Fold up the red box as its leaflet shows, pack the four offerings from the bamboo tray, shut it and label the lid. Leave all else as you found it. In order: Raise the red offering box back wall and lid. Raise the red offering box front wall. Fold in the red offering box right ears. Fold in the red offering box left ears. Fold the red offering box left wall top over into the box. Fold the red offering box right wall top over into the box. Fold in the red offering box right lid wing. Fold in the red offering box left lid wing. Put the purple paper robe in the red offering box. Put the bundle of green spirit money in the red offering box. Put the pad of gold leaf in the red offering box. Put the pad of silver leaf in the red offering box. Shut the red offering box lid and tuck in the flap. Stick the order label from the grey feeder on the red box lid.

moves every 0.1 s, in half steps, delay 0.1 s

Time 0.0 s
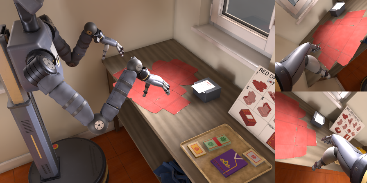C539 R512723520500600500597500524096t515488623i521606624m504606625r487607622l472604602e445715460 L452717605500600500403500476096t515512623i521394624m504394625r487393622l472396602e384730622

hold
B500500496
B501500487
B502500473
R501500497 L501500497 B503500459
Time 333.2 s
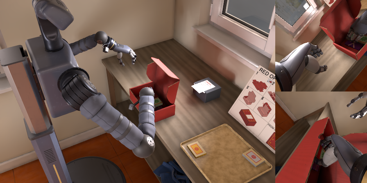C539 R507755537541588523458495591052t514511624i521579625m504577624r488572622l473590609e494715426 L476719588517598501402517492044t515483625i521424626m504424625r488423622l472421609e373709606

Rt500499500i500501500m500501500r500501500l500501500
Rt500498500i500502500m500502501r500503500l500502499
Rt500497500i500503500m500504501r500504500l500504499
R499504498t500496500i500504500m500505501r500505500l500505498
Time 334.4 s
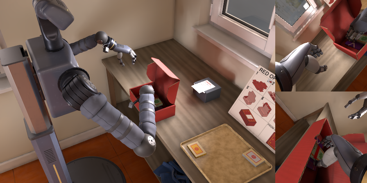C539 R507749537540589523458495591071t516503624i521590625m504588625r488587622l473590609e495714426 L476719588517598501402517492044t515483625i521424626m504424625r488423622l472421609e373709606

R495436444t499503500i500498500
R494460416
R497480400i500499500
R512492396
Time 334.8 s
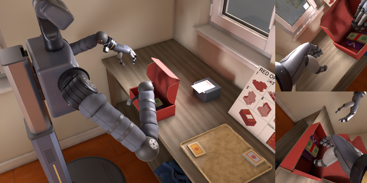C539 R505737523541588523459495591067t515506624i521588625m504588625r488587622l473590609e498707416 L476719588517598501402517492044t515483625i521424626m504424625r488423622l472421609e373709606

R528496398500504500500t500498500i500502500m500502500r500502500l500502499
R543496403502518506500i500502500
R552496408503534512500r500502500
R554498420505550517500
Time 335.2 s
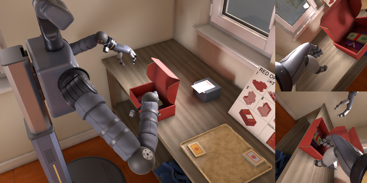C539 R512736502540589520467493594070t515505624i521589625m504589625r487589622l473589609e493694394 L476719588517598501402517492044t515483625i521424626m504424625r488423622l472421609e373709606

R552496432506560519500l499503499
R549496439506562519500
R548496442506562519500
R550496441506564521500
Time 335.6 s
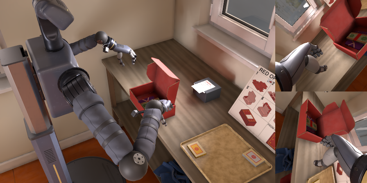C539 R523735486533594508511487599070t515504624i521589625m504590625r487590622l473589609e486686382 L476719588517598501402517492044t515483625i521424626m504424625r488423622l472421609e373709606

R552496441506564521500
R549496439504564522500
R549496439504564522500
R552498441506564519500
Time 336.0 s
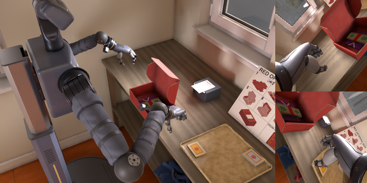C539 R533734473519598500557489581070t515504624i521589625m504590625r487590622l473589609e483682378 L476719588517598501402517492044t515483625i521424626m504424625r488423622l472421609e373709606

R553502440506562519500
R563518442505556517500
R572538448504546516500
R573558462502528510500
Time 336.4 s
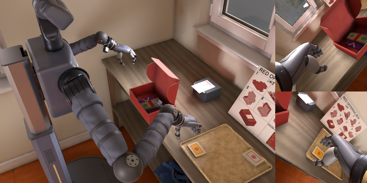C539 R546737460504600499588497548070t515504624i521589625m504590625r487590622l473589609e483681378 L476719588517598501402517492044t515483625i521424626m504424625r488423622l472421609e373709606

R569566479
R540546493
R513516499499500498500
hold
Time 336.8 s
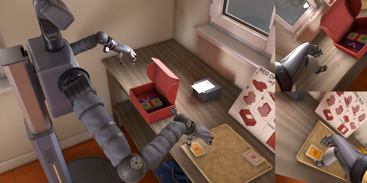C539 R557748456500600500591500541070t515504624i521589625m504590625r487590622l473589609e484690383 L476719588517599501402517492044t515483625i521424626m504424625r488423622l472421609e373709606

hold
hold
hold
R503526501502506499500
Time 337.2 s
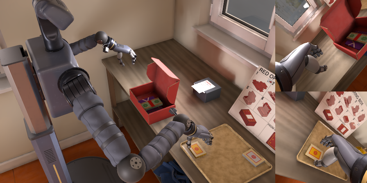C539 R557748456501600499591499541070t515504624i521589625m504590625r487590622l473589609e484690383 L476719588517598501402517492044t515483625i521424626m504424625r488423622l472421609e373709606

R503548503502512499500
R500542504502510499500
R501520502
R500512500
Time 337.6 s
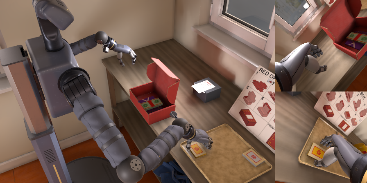C539 R557755456501600501594499535070t515504624i521589625m504590625r487590622l473589609e483695385 L476719588517598501402517492044t515483625i521424626m504424625r488423622l472421609e373709606

R499512498
R500512500
R500510500t500505500i500496500m500496500r500496500l500497500
R500506500t500506500i500495500m500495500r500495500l500496500
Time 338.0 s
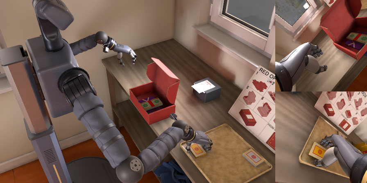C539 R557758456501600501594498535070t515504624i521589625m504590625r487590622l473589609e483696386 L476719588517598501402517492044t515483625i521424626m504424625r488423622l472421609e373709606

R500502500t500506500i500495500m500495500r500495500l500497500
Rt500506500i500495500m500495500r500495500l499501499
Rt500506500i500495500m500495500r500495500l499503498
Ri500495500m500495500r500495500l499504498
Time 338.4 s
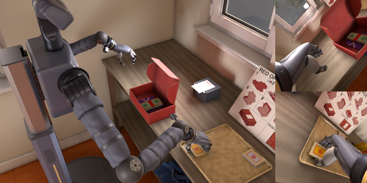C539 R557758456501600501594499535059t515509624i521583625m504583625r488583622l474582611e483697386 L476719588517598501402517492044t515483625i521424626m504424625r488423622l472421609e373709606

Rt500505500i500495500m500495500r500495500l499508498
Rt500501500i500499500m501500500r500499500
Rt500506500i500499500
Rt500511500i500497500m500499500r500499500
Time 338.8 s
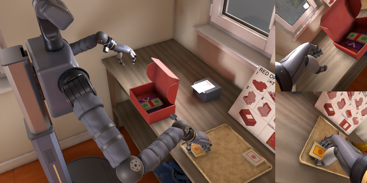C539 R557758456501600501594499535056t515509624i521580625m504580625r487580622l473589609e483697386 L476719588517598501402517492044t515483625i521424626m504424625r488423622l472421609e373709606

R498496501t500514499i500495499m500497499
R497472503
R493442509i500493499m500496499
R477420524
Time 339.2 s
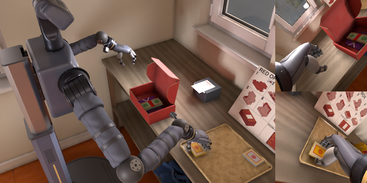C539 R557754457501600501594498535054t515512624i521580625m504581625r487581622l472590609e483696386 L476719588517598501402517492044t515483625i521424626m504424625r488423622l472421609e373709606

R456418541
R438430559500498500500
R427450575500496500500
R414476586500496500500
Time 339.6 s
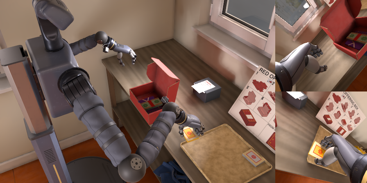C539 R546738467502600501593498536054t515512624i521580625m504581625r487581622l472590609e485693385 L476719588517598501402517492044t515483625i521424626m504424625r488423622l472421609e373709606

R408492593501494502500e514554557
R405500596499494503500e515560569
R405500596498494501500e514564583
R406500598500494500500
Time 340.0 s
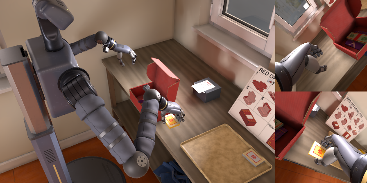C539 R526736487501600500592498539054t515512624i521580625m504581625r487581622l472590609e488704397 L476719588517598501402517492044t515483625i521424626m504424625r488423622l472421609e373709606

R413500600500494500500
R427500598
R444500598501498502500
R460502600e505526610
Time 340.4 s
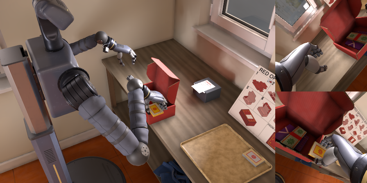C539 R509736508502600501591498542054t515512624i521580625m504581625r487581622l472590609e489717419 L476719588517598501402517492044t515483625i521424626m504424625r488423622l472421609e373709606

R473502604
R482504606
R490504599
R494502561
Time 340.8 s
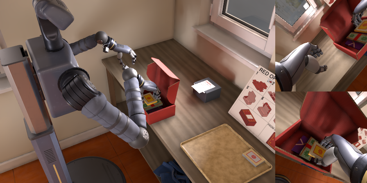C539 R503737531501600500591499542054t515512624i521580625m504581625r487581622l472590609e489722444 L476719588517598501402517492044t515483625i521424626m504424625r488423622l472421609e373709606

R499500520
hold
hold
hold
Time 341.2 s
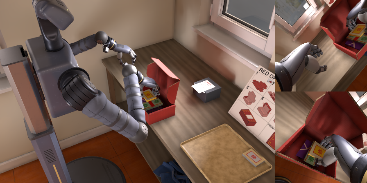C539 R503737536501600501591499542054t515512624i521580625m504581625r487581622l472590609e488722451 L476719588517598501402517492044t515483625i521424626m504424625r488423622l472421609e373709606

hold
R516522507
R529542512
R523554510e496504491
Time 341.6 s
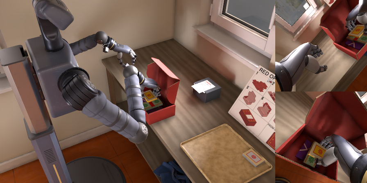C539 R505741537501600501591499542054t515512624i521580625m504581625r487581622l472590609e488722451 L476719588517598501402517492044t515483625i521424626m504424625r488423622l472421609e373709606

R509556505e492506486
R500546500e490508487
R499530498t499512499
R499514498
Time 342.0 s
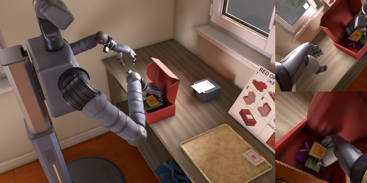C539 R507751538501600501591499542054t515512624i521580625m504581625r487581622l472590609e487723449 L476719588517598501402517492044t515483625i521424626m504424625r488423622l472421609e373709606

R500504500t499509499i500495500m500497500
Rt500503500i500498500m500499500r500499500
Rt500499500i500501500m500501500r500501500l500501500
Rt500498500i500502500m500502500r500502500l500502499
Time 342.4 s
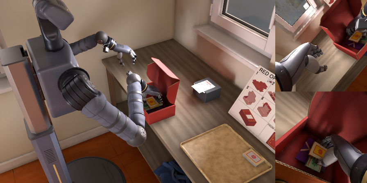C539 R507752538501600501591499542055t515510624i521581625m504581625r487581622l472590609e486723448 L476719588517598501402517492044t515483625i521424626m504424625r488423622l472421609e373709606

Rt500497500i500504500m500504500r500504500l500504499
Rt500496500i500504500m500505500r500505500l500505498
Rt500496500i500505500r500505500l500504499
Rl500499500
R500492500t500499500m500501500l500497501
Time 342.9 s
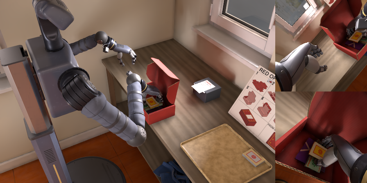C539 R507752538501600501591499542064t515507624i521585625m504586625r487586622l472594607e486723448 L476719588517598501402517492044t515483625i521424626m504424625r488423622l472421609e373709606

R500456500l500497501
R497420493
R489428461499500498500t500501500
R481458426
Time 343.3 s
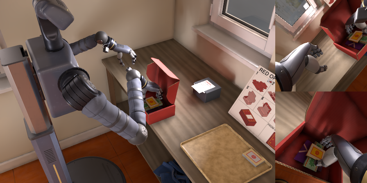C539 R507743537501600501591499542066t515506624i521587625m504587625r487588622l473588610e488722450 L476719588517598501402517492044t515483625i521424626m504424625r488423622l472421609e373709606

R480480402e501500418
R486488396e500494403
R505494399e497486396
R527498401501504502500t500496500i500504500m500504500r500504500l499505498e495476390
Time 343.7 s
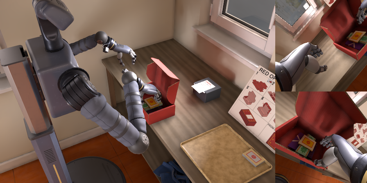C539 R504737519502600501591498542066t515506624i521587625m504587625r487588622l473588610e489721434 L476719588517598501402517492044t515483625i521424626m504424625r488423622l472421609e373709606

R551500406504512500500t500488500i500512500m500513500r500512500l499510496e493468391
R572502411507520497500t500485500i500515500m500516500r500515500l499515494
R590502419513534495500t500488499
R603500424517544495500
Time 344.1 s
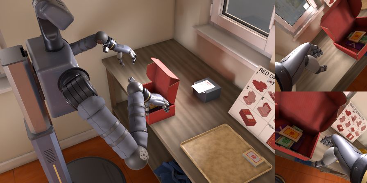C539 R514736499503600504594496534088t515496625i521599626m504598625r487598622l473594607e487715411 L476719588517598501402517492044t515483625i521424626m504424625r488423622l472421609e373709606

R609500428519548494500
R610500430520550492500r500501500e488484466
R610502430520550492500e491488478
R610500430520550492500e494496490
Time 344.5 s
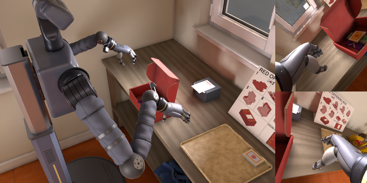C539 R537736483511598516599489499096t515490624i521603625m504603625r487603622l472601604e483710400 L476719588517598501402517492044t515483625i521424626m504424625r488423622l472421609e373709606

R607500429520550492500e498502501
R608502431521552494500e503508514
R609502433521550494500e510510524
R609500433519550493500e517510532
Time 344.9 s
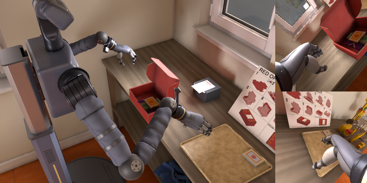C539 R562736468523594526591488461096t515490624i521603625m504603625r487604622l472601604e483710399 L476719588517598501402517492044t515483625i521424626m504424625r488423622l472421609e373709606

R607502433519550493500e525510540
R608502435520550492500e531508550
R610504436520548492500e538502558
R608510442517544493500e547492563
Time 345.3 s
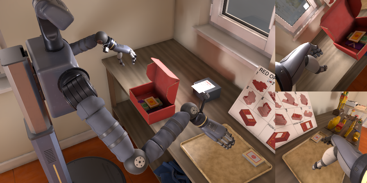C539 R586737453538588528570493429096t515490624i521603625m504603625r487604622l472601604e488712407 L476719588517598501402517492044t515483625i521424626m504424625r488423622l472421609e373709606

R602526453511532496500e549484564
R594540467507520497500e549478564
R584548479503510497500e549472564
R575550487
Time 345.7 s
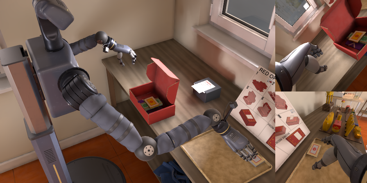C539 R608742442547584527550500414096t515490624i521603625m504603625r487604622l472601604e498709420 L476719588517598501402517492044t515483625i521424626m504424625r488423622l472421609e373709606

R550536495
hold
hold
R499498503
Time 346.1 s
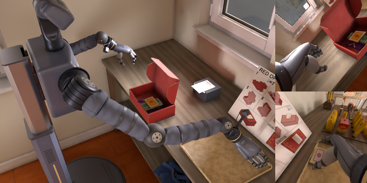C539 R619749440548583526549499413096t515490624i521603625m504603625r487604622l472601604e505703430 L476719588517598501402517492044t515483625i521424626m504424625r488423622l472421609e373709606

hold
hold
Rm500497500
R500500500i498501499m500481497r500487500l500498501
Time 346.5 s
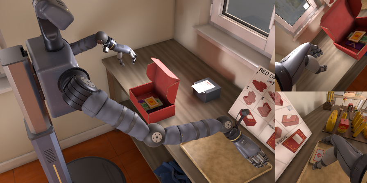C539 R619749440548584526549499413096t515490624i521603625m504603625r487604622l472601604e505703430 L476719588517598501402517492044t515483625i521424626m504424625r488423622l472421609e373709606

Rt501498500i496502499m501454482r501461492l502475506
Ri495503499m502446459r502439465l506446492
Ri496504498m502462455r503451449l507441464
Rt500499500m501485468r502476457l504464453
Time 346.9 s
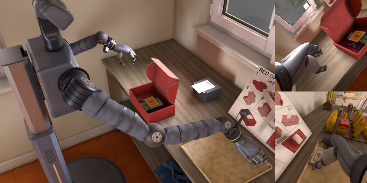C539 R619749440548584526549499413078t515488623i518603625m505559607r488563613l475574610e505703430 L476719588517598501402517492044t515483625i521424626m504424625r488423622l472421609e373709606

Rr501496479
Rm500499495l500501485
Rr500500498l500501496
Rr500500498l500501497
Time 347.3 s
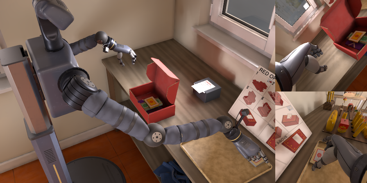C539 R619749440548584526549499413072t515487623i515606623m506544575r490539570l479538563e505703430 L476719588517598501402517492044t515483625i521424626m504424625r488423622l472421609e373709606

Rr500500498
Rr500500498
hold
hold
Rr500501499
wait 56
R496524501t500503501i500497501
R494546502
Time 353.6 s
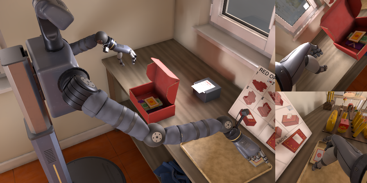C539 R619749440548584526549499413072t515488623i515606623m506543574r490540566l479539560e505703430 L476719588517598501402517492044t515483625i521424626m504424625r488423622l472421609e373709606

R497548503i500498501
R501532502t500503501i500492501
R500516500t500505501i500491501
Ri500493500
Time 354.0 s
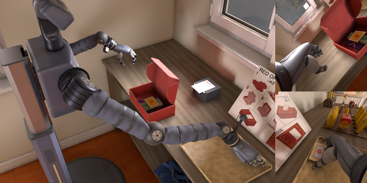C539 R619758440548584526549499413067t515491624i515602625m506543574r490540566l479539560e505704433 L476719588517598501402517492044t515483625i521424626m504424625r488423622l472421609e373709606

Rt500504500i500495500
Rt499504500i499495500
Rt499504500i499494500
Rt499505500i500495500
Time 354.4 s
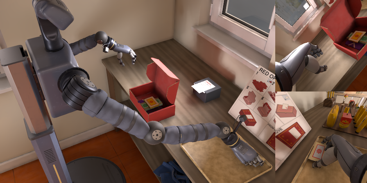C539 R619759440548583526549499413057t516495624i515592625m506543574r490540566l479539560e505704434 L476719588517598501402517492044t515483625i521424626m504424625r488423622l472421609e373709606

Rt499505500i500495500
Rt499503501i500497501r500500499
Rt499508501i500493500m500500498r500500498l500500498
Rt499512501i501488500m500500497r500500497l501500497
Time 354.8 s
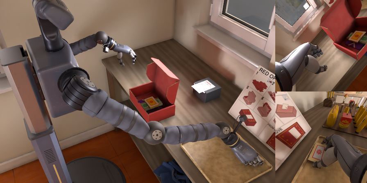C539 R619758440548584526549499413054t516497624i515589626m506543574r490540566l478539560e505704434 L476719588517598501402517492044t515483625i521424626m504424625r488423622l472421609e373709606

Rt499513501m500500497r500500497
R500496500t499514501i501488500m500500497r500500497l501501497
R496470501t500513501m500500497r500500497
R490442506m500500497r500500497l501500498
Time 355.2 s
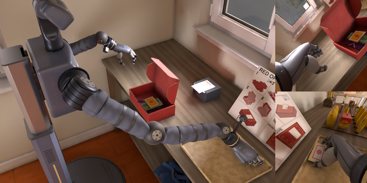C539 R619758440548584526549499413053t515498624i515588625m506543570r490540562l479540556e505704433 L476719588517598501402517492044t515483625i521424626m504424625r488423622l472421609e373709606

R472422516m500500497r500500497l500500498
R448418527500496500500
R426432541501486502500m500500497r500501497l500500498e459524437
R410450549501474502500
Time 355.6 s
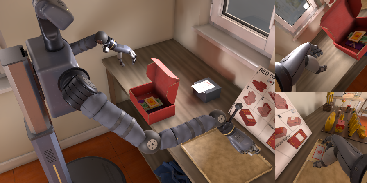C539 R611741445548583527551499414053t515498624i515588625m506543567r490540559l479540554e501708425 L476719588517598501402517492044t515483625i521424626m504424625r488423622l472421609e373709606

R398474556500460500500t501513501m500500497l500501498
R389492562500450500500
R386500565500446500500m500501498r499501499e441506422
R386502565501446502500e449494428
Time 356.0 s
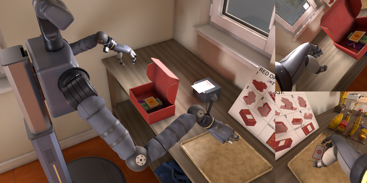C539 R588736458538584540574498433053t516498624i515588625m506543564r490541557l478541552e489713410 L476719588517598501402517492044t515483625i521424626m504424625r488423622l472421609e373709606

R386502565501446502500e454488434
R386502565501446502500m500501500r500501499l500501499e462482442
R386502565501446502500e468478448
R387500567503446501500e476476456
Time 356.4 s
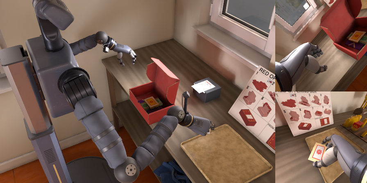C539 R562737472519584550594498466053t516498624i515588625m506545563r490542556l478541551e479711396 L476719588517598501402517492044t515483625i521424626m504424625r488423622l472421609e373709606

R387500567503446501500e483476464
R387502567500446500500e491478473
R387502567500446500500
R388500569501446502500
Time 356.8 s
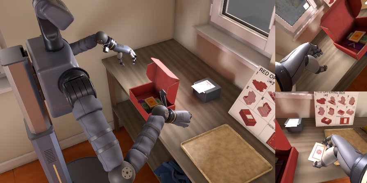C539 R534737488496584554599498510053t516498624i515588625m506545563r490542556l478542551e475706388 L476719588517598501402517492044t515483625i521424626m504424625r488423622l472421609e373709606

R390500574501450502500
R398500578501456502500
R418500587503470501500
R440500593502486499500
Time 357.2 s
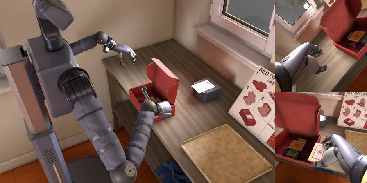C539 R514737502480584550592499538053t516498624i515588625m506545563r490542556l478542551e476708390 L476719588517598501402517492044t515483625i521424626m504424625r488423622l472421609e373709606

R458502599500496500500
R473502604
R484504605e517544612
R490504599
